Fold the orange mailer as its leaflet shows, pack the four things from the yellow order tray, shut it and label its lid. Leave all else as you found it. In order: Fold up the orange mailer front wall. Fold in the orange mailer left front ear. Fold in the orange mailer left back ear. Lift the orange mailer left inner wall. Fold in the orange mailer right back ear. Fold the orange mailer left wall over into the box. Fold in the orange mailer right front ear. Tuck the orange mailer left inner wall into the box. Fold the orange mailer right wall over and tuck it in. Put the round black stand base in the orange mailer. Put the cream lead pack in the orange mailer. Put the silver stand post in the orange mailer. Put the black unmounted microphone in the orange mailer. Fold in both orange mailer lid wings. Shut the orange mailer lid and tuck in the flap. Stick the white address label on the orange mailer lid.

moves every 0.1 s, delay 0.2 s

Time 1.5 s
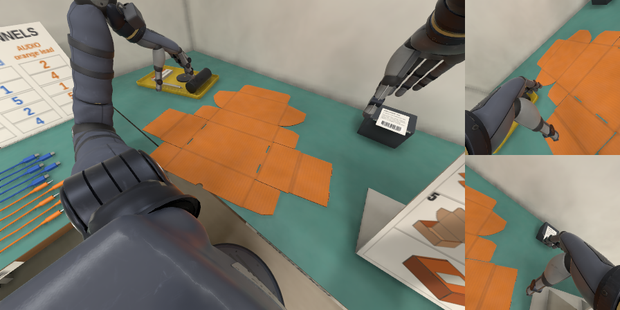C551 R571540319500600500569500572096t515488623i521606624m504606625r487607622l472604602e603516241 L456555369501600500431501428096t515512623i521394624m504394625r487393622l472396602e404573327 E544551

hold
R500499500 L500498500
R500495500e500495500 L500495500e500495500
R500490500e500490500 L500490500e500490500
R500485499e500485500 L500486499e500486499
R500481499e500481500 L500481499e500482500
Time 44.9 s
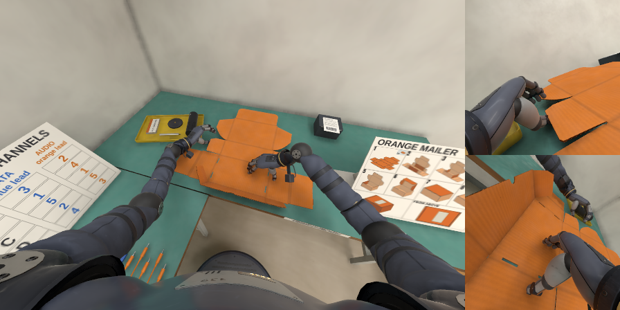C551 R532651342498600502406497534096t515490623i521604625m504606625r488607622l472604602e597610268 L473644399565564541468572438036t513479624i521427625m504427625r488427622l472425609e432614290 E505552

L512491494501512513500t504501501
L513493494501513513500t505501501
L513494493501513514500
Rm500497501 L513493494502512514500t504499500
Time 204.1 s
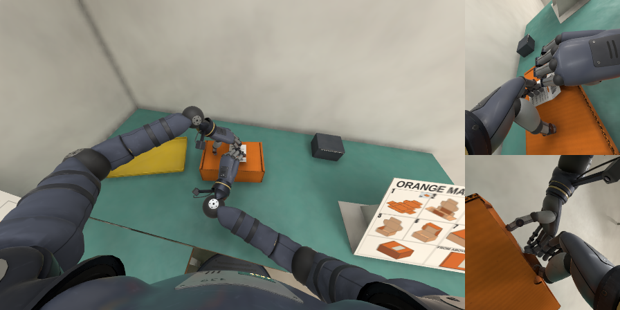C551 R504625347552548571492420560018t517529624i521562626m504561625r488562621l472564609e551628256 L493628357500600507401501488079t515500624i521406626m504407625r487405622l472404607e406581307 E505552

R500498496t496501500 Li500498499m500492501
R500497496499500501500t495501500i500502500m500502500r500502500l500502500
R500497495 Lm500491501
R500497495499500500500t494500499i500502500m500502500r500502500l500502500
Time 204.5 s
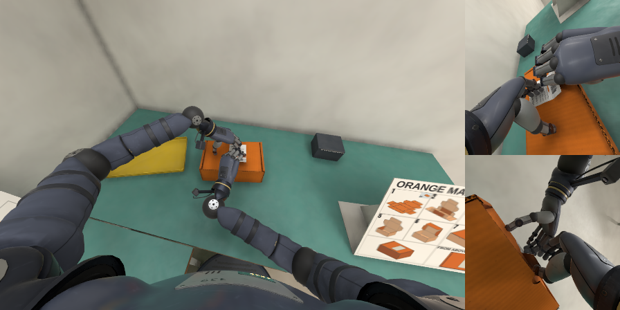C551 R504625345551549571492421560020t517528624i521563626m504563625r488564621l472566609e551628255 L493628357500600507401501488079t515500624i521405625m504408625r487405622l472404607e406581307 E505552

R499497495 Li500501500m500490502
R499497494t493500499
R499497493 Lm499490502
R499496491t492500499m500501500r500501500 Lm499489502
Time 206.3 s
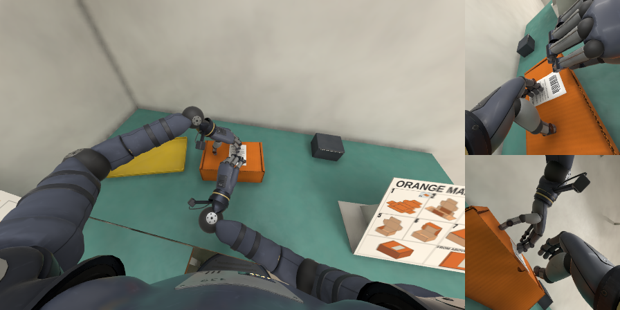C551 R503621335551549570492421561024t515527625i521566626m504566625r488566621l472569609e552630249 L493628357500600508401501487081t515500624i521405625m504405625r487405622l472404607e405581307 E505552

hold
R512506496 L500504504
R524513491e525502490 L500497509
R529518494e529501491 L501498515m499494501
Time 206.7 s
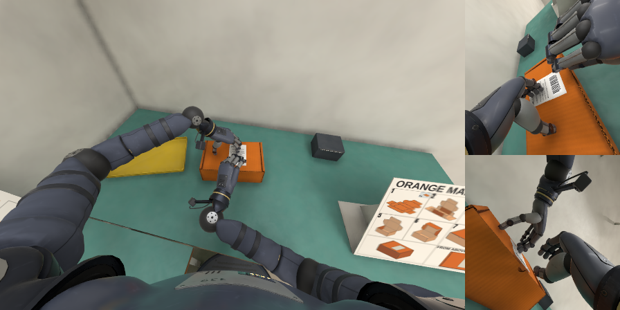C551 R505622334551549570492421561024t515527625i521566626m504566625r488566621l472569609e554630248 L493627358500600507401500487081t515500624i521405625m505404626r487405622l472404607e406581307 E505552

R526519500 L502501517m499500500
R516514505 L500506511m499505500
R506508508 L498511504m499506499
R501503507 L497512502m498507499
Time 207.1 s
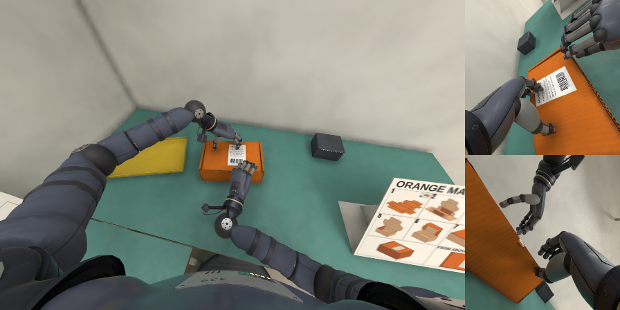C551 R515629333551549570492421561024t515527625i521566626m504566625r488566621l472569609e563630245 L493627363498600506401498488084t515500624i521405625m505399626r487405622l472404607e409580310 E505552

Lm498508500
Lm498509501
Rt500501500 Li500501501m499508501
Lm499508501
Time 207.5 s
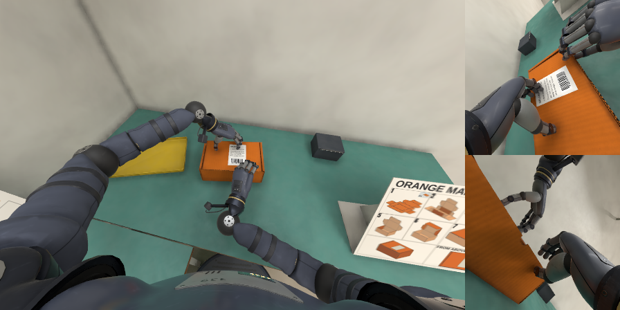C551 R515630335551549570492421561025t515526625i521566626m504566625r488566621l472569609e563630246 L494628364499600507401500488082t515500624i521406625m504402624r487405622l472404607e410581310 E505552

L496510499i499500501m499508501
L496510491
Rt501502500 L496510482m500506501e490499495
R500501501 L496510477i501502500e488499494
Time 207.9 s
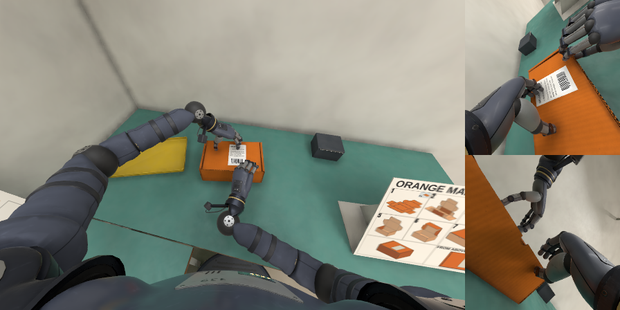C551 R515630335551549570492421561025t514527625i521566626m504566625r488566621l472569609e563630245 L494627362500600507401501487080t515500624i520404626m502406625r487405622l472404607e409581309 E505552

L496510475m502504502
L497510474i502503500m502502502
Rt502501500 L497510475m502500502
Rt502501499 L497510475i501502500m503500502
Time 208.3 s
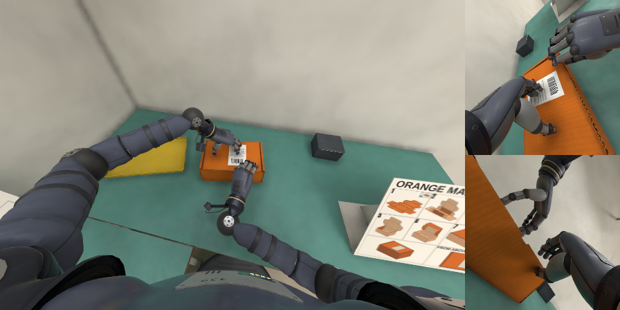C551 R515630335551549570492421561024t514527625i521566626m504566625r488566621l472569609e563630245 L493628353499600508401500487078t515500624i520405625m502410625r487405622l472404607e403581306 E505552

L497510476m503499502
Rt503502499 L498511484m504499501
L498512493i500499500m504498501
L498512496
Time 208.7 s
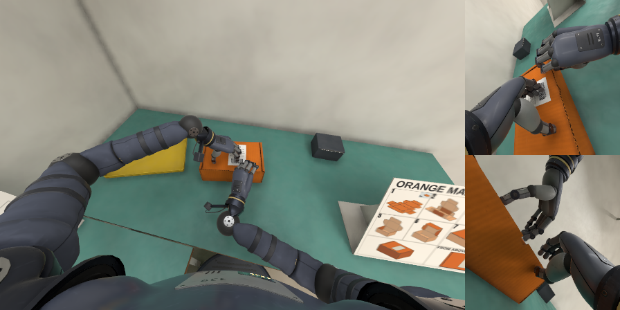C551 R515630335551549570492421561024t515527624i521566626m504566625r488566621l472569609e563630245 L493628345499600508401501487078t515500624i521407625m502408625r487405622l472404607e399581303 E505552

R501499500t502500500i500501500m500502500r500502500l500501500 Lm504498502
R507489492 Lm504498502
R514479485t502497500i500504500m500504500r500504500l500504500 Lm503497502
R517474486t499496501 Li500499500
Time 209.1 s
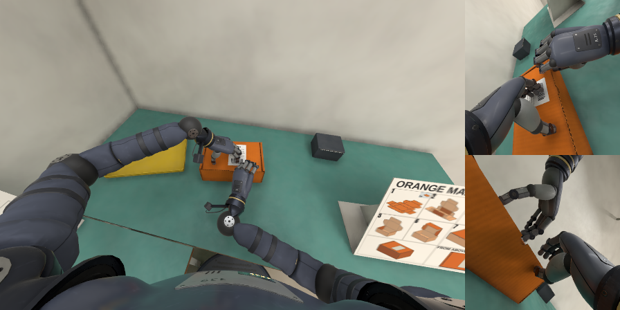C551 R517628333551549570492421561025t516527624i521567626m504568625r488568621l472569609e565630244 L493628345500600508401501487079t515500624i521406625m504407625r487405622l472404607e399581302 E505552

R517472492t498496501i500504500m500503500r500503500l500504500 L498508496i500499500
R519474498t498496500i500503500m500503500r500503500l500503500e515497501 L497489497m502497502
R522477501i500503500m500503500r500503500l500503500e518496503 L493470498497500503500m502497501
R526478503t500495500i500504500m500504500r500505500l500504500 L479463501499496500500m499500499
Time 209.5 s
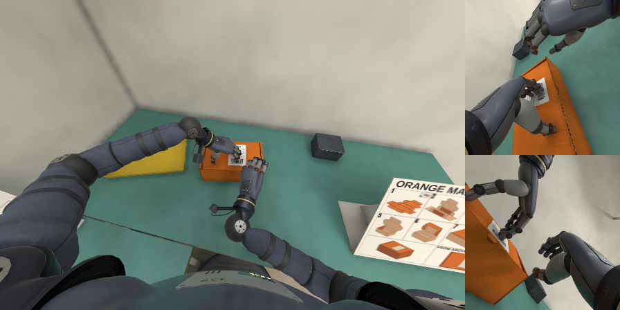C551 R524616328551550570492421561034t515522625i521572626m504571626r488572621l472574609e571629242 L492627344498600506401499487081t515500624i521406625m506405627r487405622l472404607e399580303 E505552

R527480503t500497500r500503500 L462471501499493499500m498501499
R526480503t500495500i500505500m500505500r500505500l500505500 L452480501499492497500
R524482503 L448486502498492496500
R515490502 L448489502498491497500e466483468
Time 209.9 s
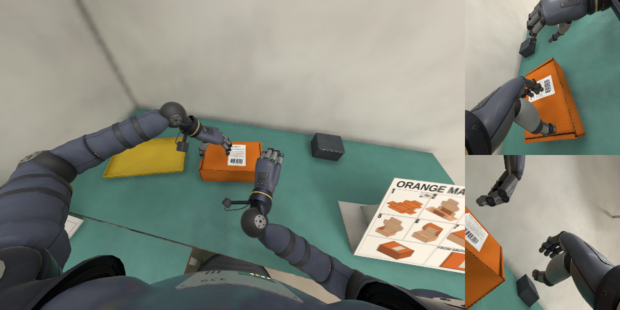C551 R536607330551550570492421561043t515518624i521576626m504576626r488576621l472578609e580627242 L478613345500600505402501478080t515500624i521405625m505405626r487405622l472404607e387573296 E505552

R506497501 L450489502499491497500
L450487502499491497500
L452489501498492497500
L470494501499495498500
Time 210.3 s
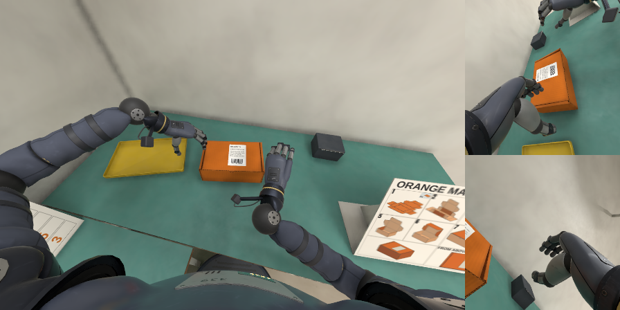C552 R540604330551550570492421561048t515516624i521578626m504578626r488579621l472581609e583626242 L455608345505600503406506465080t515500624i521405625m505405626r487405622l472404607e374567282 E505552

hold
L501500501
hold
hold
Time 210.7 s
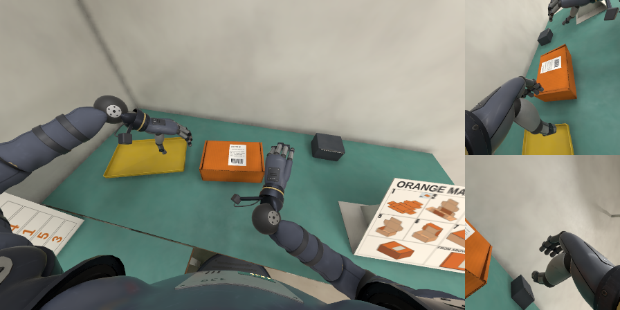C552 R540604330551550570492421561048t515516624i521578626m504578626r488579621l472581609e583626242 L448607346507600503408507461080t515500624i521405625m505405626r487405622l472404607e371564277 E505552

R499500499
R499500499
R499500498
R499500497
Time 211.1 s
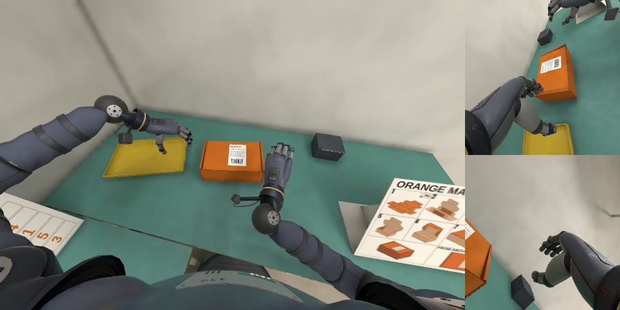C552 R540604330551549570492421561048t515516624i521578626m504578626r488579621l472581609e583626242 L448607346506600503408507461080t515500624i521405625m505405626r487405622l472404607e371564277 E505552

hold
hold
hold
L521505505500504502500
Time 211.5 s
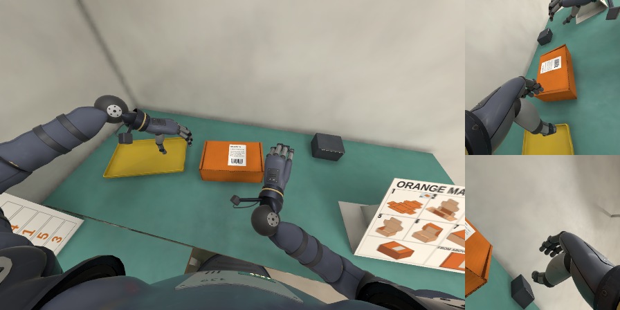C552 R539604329551549570492421561048t515516624i521578626m504578626r488579621l472581609e583626241 L448607346506600503408507461080t515500624i521405625m505405626r487405622l472404607e371564277 E505552

L543511510501509504500
L552513512501511505500
L551513512501511505500e534511539
L549513511502511504500
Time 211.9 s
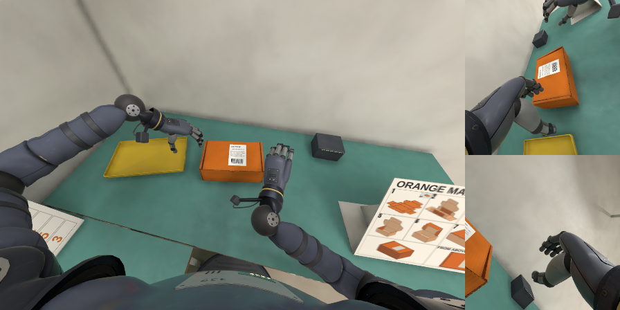C552 R539604329551549570492421561048t515516624i521578626m504578626r488579621l472581609e583626241 L462610349502600503404503471080t515500624i521405625m505405626r487405622l472404607e380570289 E505552

L546516510502511503500
L539526507501508502500
L530534505501504502500
L516529502
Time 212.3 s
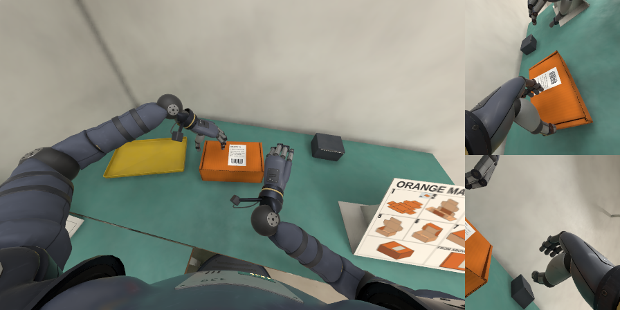C552 R539604329551549570492421561048t515516624i521578626m504578626r488579621l472581609e583626241 L482619353497600505401498486080t515500624i521405625m505405626r487405622l472404607e396575303 E505552

L505519500
L500513500
L499512499m499500500
L498512499
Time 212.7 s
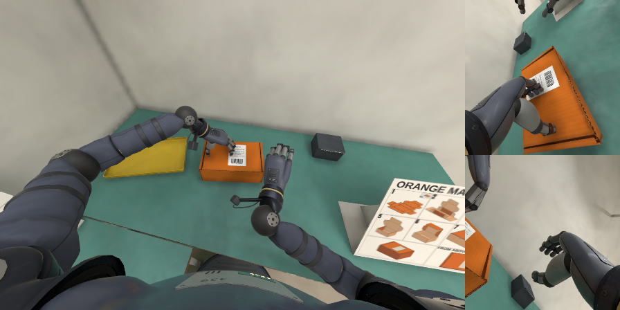C551 R539604329551549570492421561048t515516624i521578626m504578626r488579621l472581609e583626242 L487628354497600506401498487080t515500624i521405625m505406625r487405622l472404607e401580304 E505552

hold
hold
Li501500500
hold
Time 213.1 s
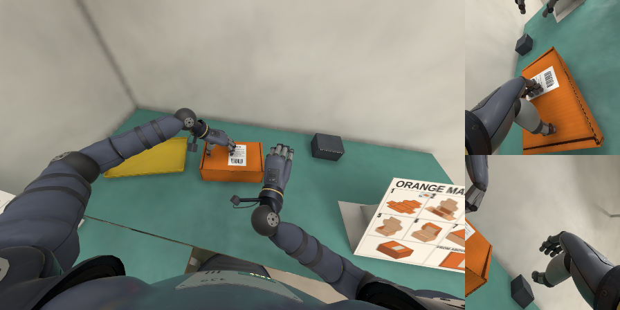C551 R539604329551549570492421561048t515516624i521578626m504578626r488579621l472581609e583626242 L487628355499600507401500487080t515500624i521406625m504407625r487405622l472404607e400580304 E505552

Lm500498501
R500500502
L497507500
L495489499m499498502
L490469497499499503500i501501501m499498502
L478462494499496500500m500501500
L464470489499493498500i499500500e467482481
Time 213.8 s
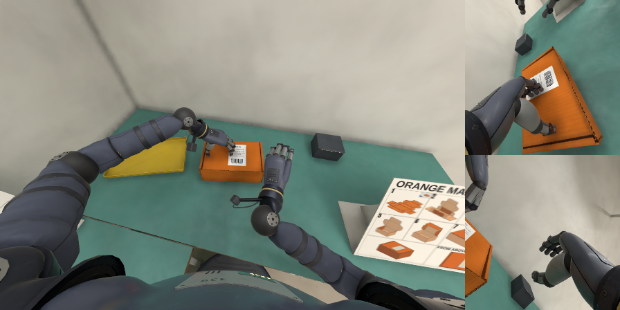C552 R539604329551550570492421561048t515516624i521578626m504578626r488579621l472581609e583626241 L485624354498600506401499487081t515500624i521405625m504404626r487405622l472404607e398577303 E505552

L455479488499491497500e462483472
L452485488498490497500
L452488488498489497500
L453487487499489496500
